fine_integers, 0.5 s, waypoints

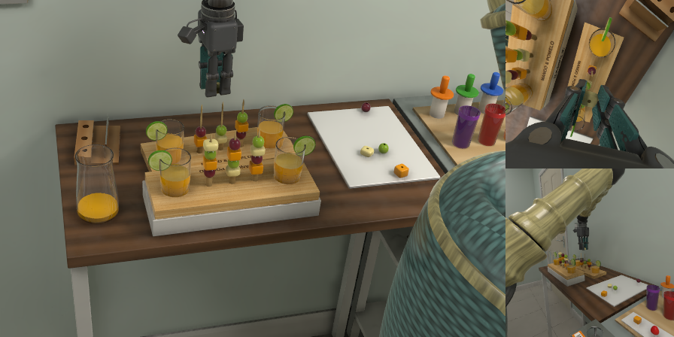R 777 -8 182, -1 0 -100, 97 -26 -1, 22. Base. Camera -300 770 955, 62 -51 -59, -60 -80 7
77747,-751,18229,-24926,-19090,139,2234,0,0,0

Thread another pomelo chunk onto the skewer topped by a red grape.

78596,2581,18425,-25211,-18755,22,1504,-7,2,-1
